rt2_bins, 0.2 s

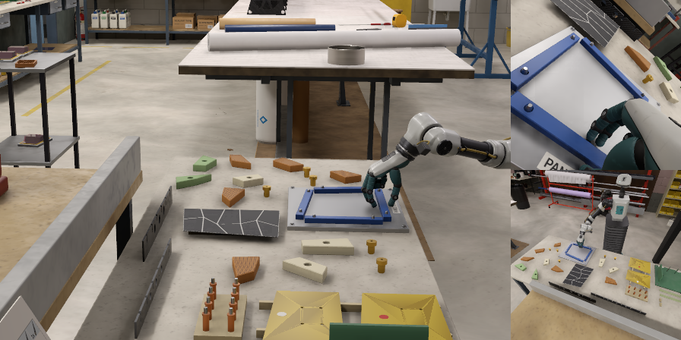R 473 -423 807, 0 -1 -100, 97 -24 0, 30, tips 15 24 125, 24 68 125, 7 69 126, -10 40 66, -21 40 59. Base. Camera 1254 1555 1473, -21 -94 -27, -98 21 1

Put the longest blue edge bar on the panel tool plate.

0 128 128 135 128 128 128 178 128 129 128 128 128 128 128 128 128 128 128 128 129 128 129 128 128 128
